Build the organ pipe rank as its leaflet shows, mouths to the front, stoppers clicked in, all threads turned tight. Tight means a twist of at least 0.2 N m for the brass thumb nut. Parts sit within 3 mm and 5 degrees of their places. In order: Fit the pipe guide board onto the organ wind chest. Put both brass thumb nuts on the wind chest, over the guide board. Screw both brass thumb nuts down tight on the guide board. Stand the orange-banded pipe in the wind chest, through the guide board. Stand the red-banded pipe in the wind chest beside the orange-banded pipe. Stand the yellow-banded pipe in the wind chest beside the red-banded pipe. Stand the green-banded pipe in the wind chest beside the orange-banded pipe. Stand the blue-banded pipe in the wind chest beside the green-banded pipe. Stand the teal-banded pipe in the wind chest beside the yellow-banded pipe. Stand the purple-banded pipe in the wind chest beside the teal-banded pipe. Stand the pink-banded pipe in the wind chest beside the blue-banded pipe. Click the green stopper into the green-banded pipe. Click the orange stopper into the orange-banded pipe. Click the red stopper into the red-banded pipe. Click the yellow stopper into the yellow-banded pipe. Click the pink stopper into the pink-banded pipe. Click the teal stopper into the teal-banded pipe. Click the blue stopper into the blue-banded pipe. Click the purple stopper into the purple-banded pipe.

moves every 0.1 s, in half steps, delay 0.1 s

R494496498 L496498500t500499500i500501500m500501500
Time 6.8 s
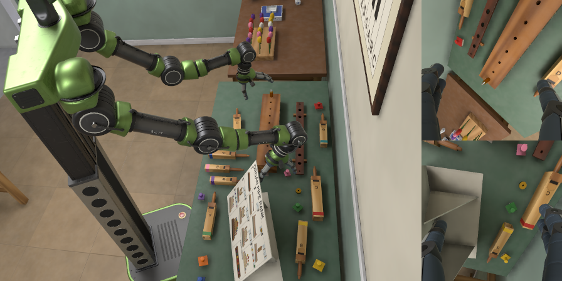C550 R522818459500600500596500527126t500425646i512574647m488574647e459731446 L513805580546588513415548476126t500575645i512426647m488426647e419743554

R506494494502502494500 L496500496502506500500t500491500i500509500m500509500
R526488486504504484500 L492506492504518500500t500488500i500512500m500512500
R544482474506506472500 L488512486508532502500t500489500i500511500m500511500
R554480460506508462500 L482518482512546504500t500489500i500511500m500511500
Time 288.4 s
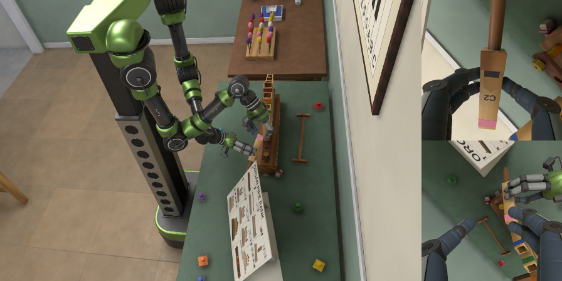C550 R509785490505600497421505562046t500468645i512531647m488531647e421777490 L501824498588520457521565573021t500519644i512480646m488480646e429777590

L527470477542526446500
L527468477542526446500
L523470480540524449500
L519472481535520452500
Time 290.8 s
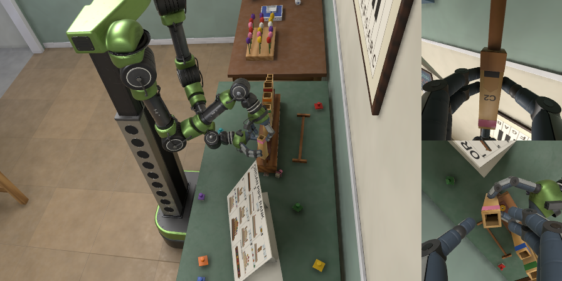C550 R510791490504600497421505561046t500468645i512531647m488531647e418777489 L510814491576495436564500576021t500519644i512480646m488480646e432777586

R500530500t500504500i500495500m500496500
R498520500t500512500i500487500m500488500
R498514502t500512500m500488500
Rt500503499i500497499m500497499
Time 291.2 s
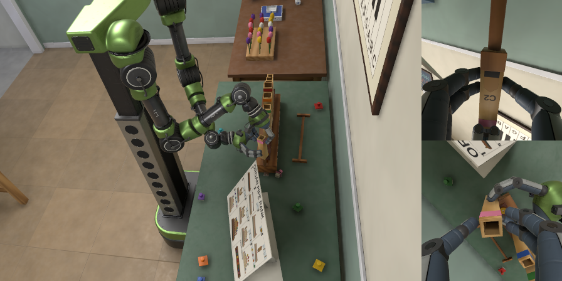C550 R510796490504600496421506561033t500475646i512524647m488525647e417777489 L510814491576495436564500576021t500519644i512480645m488480646e432777586

Rt500513495i500489496m500489497
R498500500t500524489i500481492m500482493
Rt500531485i500475490m500476491
Rt500529486
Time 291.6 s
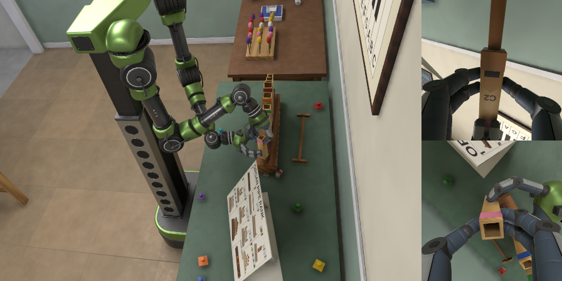C550 R510796490504600496421506561022t500480644i512520646m488520646e416777489 L510814491576495436564500576021t500519644i512480645m488480646e432777586

Rm500477490
Rt500527486
Rm500476490 Lt500480492i500520492m500519493
Lt500493498i500507498m500507498
Lt500501500i500499500m500499500
Lt500502500i500498500m500498500
Lt500503500i500497500m500497500
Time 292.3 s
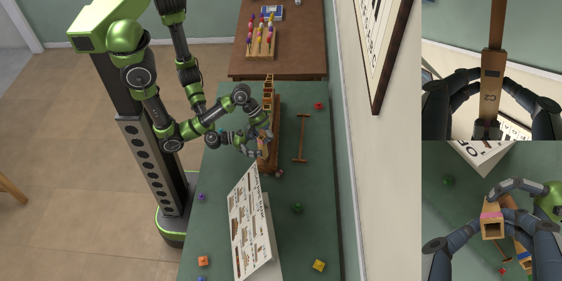C550 R510796490504600496421506561021t500481643i512520646m488520646e416777489 L510814491576495436564499576024t500520644i512479646m488479646e432776586

Lt500503500i500496500m500496500
Lt500508500i500493500m500493500
Lt500507501
Lt500506501
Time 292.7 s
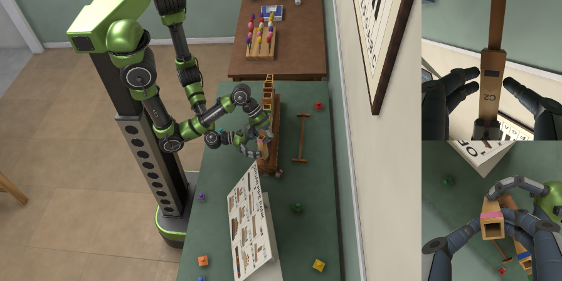C550 R510796490504600496421506561021t500481643i512520646m488520646e416777489 L510814491576495436564500576036t500526644i512473646m488474646e432777586

hold
Lm500499500
L493500505
L487500510t500501500
L477500520
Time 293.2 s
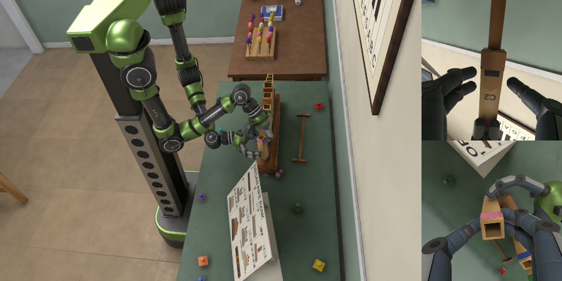C550 R510796490504600496421506561021t500481643i512520646m488520646e416777489 L509814491576495436564500576043t500530645i512471646m488471646e431777586

L466500528
L454502540
L443502546500502498500
L420502558497506496500
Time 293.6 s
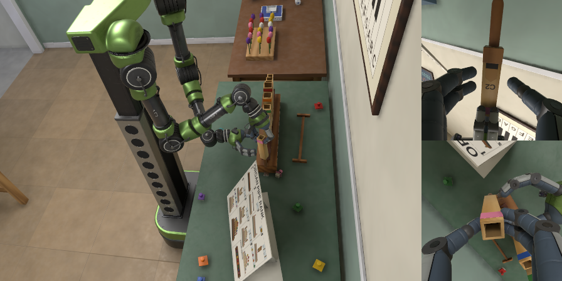C550 R510796490504600496421506561021t500481643i512520646m488520646e416777489 L503814496576495436564500576043t500531645i512471646m488471646e430777591

R497498505500498500500 L400502571497510494500
R495488521500488500500 L402504593
R491478544500478502500 L423504612
R486476573503464504500t500526488i500475490 L461500620500500500500
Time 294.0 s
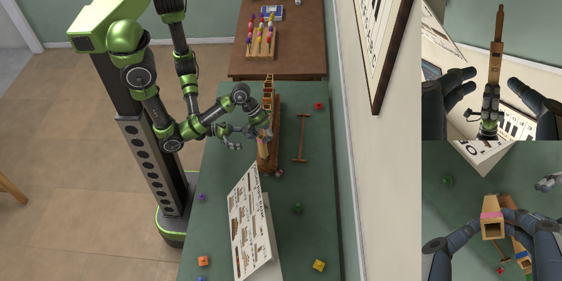C550 R510796492504600496419506559021t500481643i512520646m488520646e416777489 L488815508574493433568499574043t500531645i512471646m488471646e427777605

R482484598503456508500 L493498617500496502500
R480500611505450507500 L510494600500494502500
R480514613505450507500 L515494579500492502500
R481524596505454507500 L508496547
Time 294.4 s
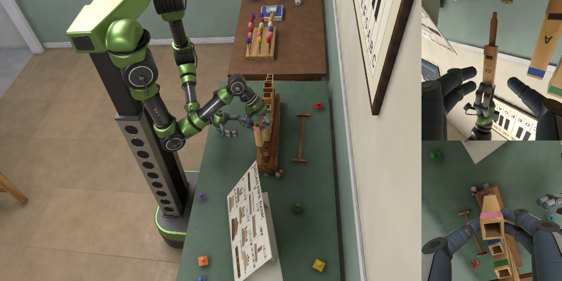C550 R507794510501600498406501533021t500481644i512520646m488520646e417777490 L487814528575495434566500575043t500531645i512471646m488471646e425773625

R484526576505462507500 L504498524
R489518546505476503500
R493508521502488502500
hold
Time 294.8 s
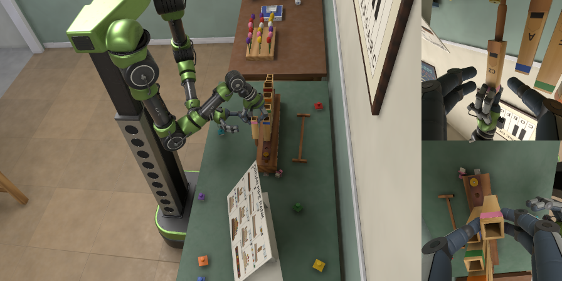C550 R505798520498600500401498517021t500481644i512520646m488520646e417777491 L488814532576495435565500576043t500531645i512471646m488471646e424772627

hold
R498498500502500500500
hold
hold
hold
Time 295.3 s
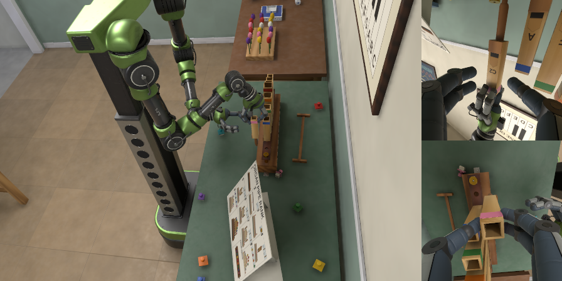C550 R505798520498600501401498516021t500481644i512520646m488520646e417777491 L488814532576495435565500576043t500531645i512471646m488471646e424772627

hold
hold
R498500498 L497500496
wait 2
R498498498
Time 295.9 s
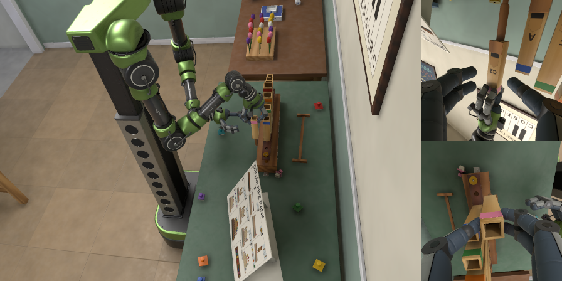C550 R505798520498600501401498516021t500481644i512520646m488520646e417777491 L488814531576495435565500576043t500531645i512471646m488471646e424772626

hold
hold
R523502494498500500500
R547506490498498502500
R563508488
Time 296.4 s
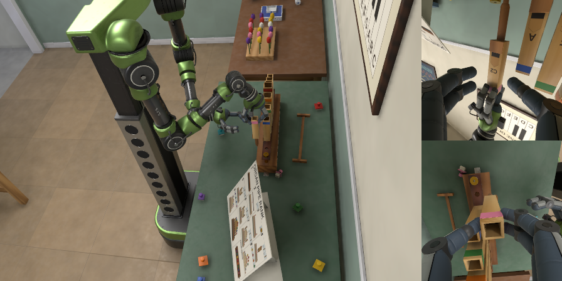C550 R506798520498600500401497516021t500481644i512520646m488520646e417777491 L488814531576495435565500576043t500531645i512471646m488471646e424772626

R557510489
R541512491
R523512494
R510514496
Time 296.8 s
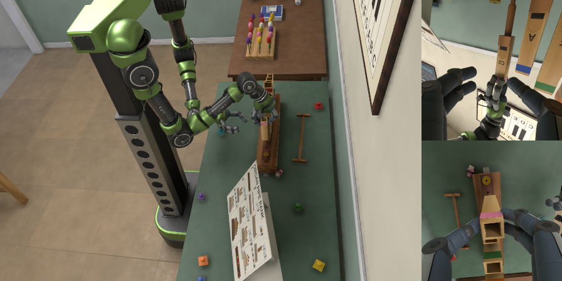C550 R516800518496600500401496515021t500481644i512520646m488520646e425776493 L488815531576495435565500576043t500531645i512471646m488471646e424772626

R502516498
R498518500
R498518500
hold
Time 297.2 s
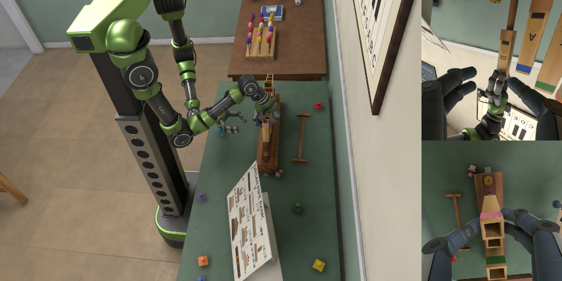C550 R517803518497600500401497515021t500481644i512520646m488520646e425776493 L488814531576495435565500576043t500531645i512471646m488471646e424772626

hold
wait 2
R498500498
R498502498
R498506498
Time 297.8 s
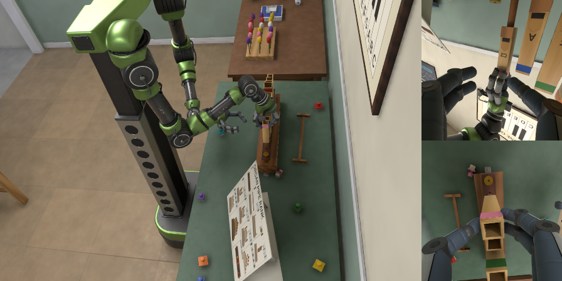C550 R517804518497600500401497515021t500481644i512520646m488520646e424776493 L488814531576495435565500576043t500531645i512471646m488471646e424772626

R498508498
R498512498
R498514500
R498520500
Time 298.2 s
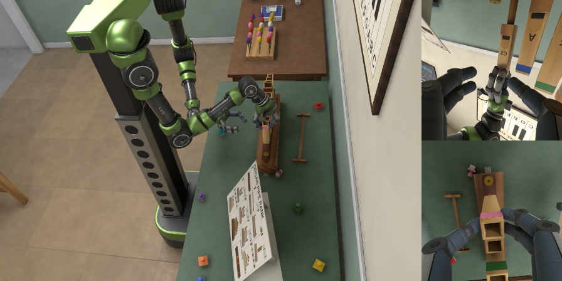C550 R517806518497600500401497515021t500481644i512520646m488520646e424776493 L488814531576495435565500576043t500531645i512471646m488471646e424772626

R498524500
R498530500
R498532500t500526489i500475489m500475489
R498530500
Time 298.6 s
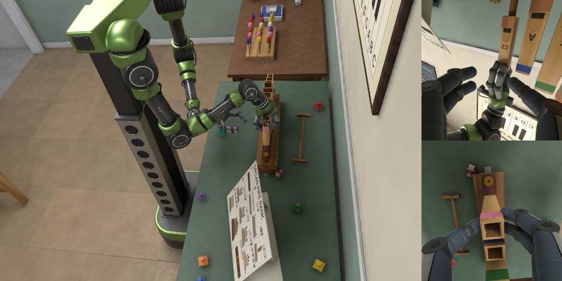C550 R517810518496600500401496515021t500481644i512520646m488520646e423776492 L488814531576495435565500576043t500531645i512471646m488471646e424772626

R498526498
R496520499
R496518499
hold
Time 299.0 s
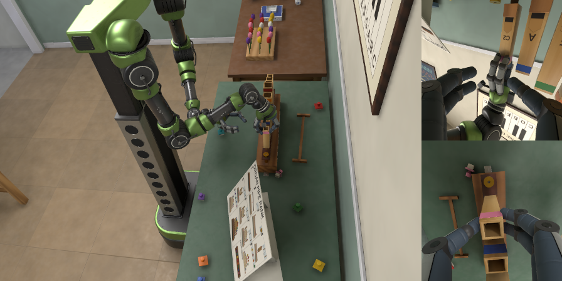C550 R517814518497600500401497515022t500480644i512519646m488519645e422776492 L488814531576495435565500576043t500531645i512471646m488471646e424772626

R498504500
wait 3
R498500500t500520492i500481493m500481493
Rt500507498i500493498m500493498
Rt500499500i500501500m500501500
Rt500498500i500502500m500502500
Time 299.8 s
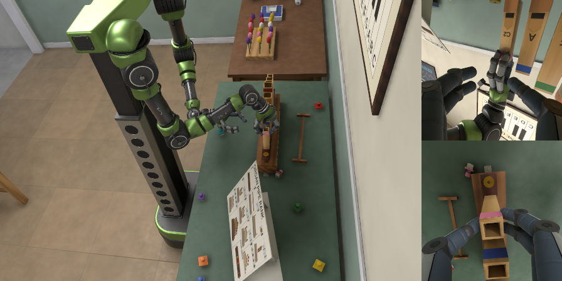C550 R517816518497600500401497515023t500480644i512520646m488520646e422776492 L488814531576495435565500576043t500531645i512471646m488471646e424772626

Rt500497500i500503500m500503500
R498500498t500496500i500504500m500504500
Rt500493500i500507500m500507500
Rt500494501
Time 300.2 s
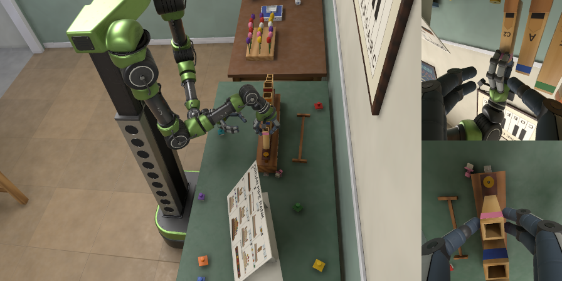C550 R517816518497600500401497515031t500476644i512524646m488523646e422776492 L488814531576495435565500576043t500531645i512471646m488471646e424772626

hold
Rm500502501
hold
R498492500t500499500
R498484500
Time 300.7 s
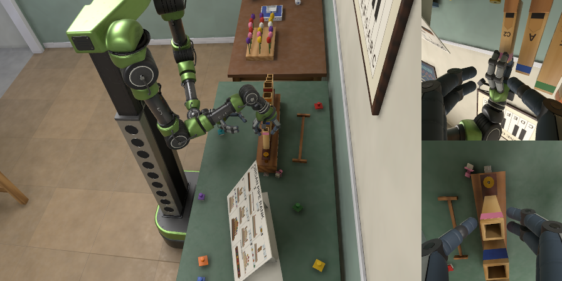C550 R517816518497600500401497515041t500471645i512529646m488529647e421776492 L488814531576495435565500576043t500531645i512471646m488471646e424772626

R498472500
R498460500
R500448498
R503442491500502500500t500504500i500496500m500495500
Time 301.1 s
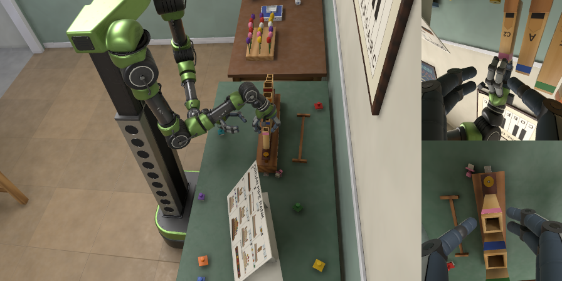C550 R517811518497600500401497515042t500470645i512529646m488529647e422776492 L488814531576495435565500576043t500531645i512471646m488471646e424772626

R519446456500512502500t500505500m500494500
R535462415501526506500i500496500
R546504387499534506500t500505500i500496500m500495499
R549546380497536505500t500501500i500500501m500499499
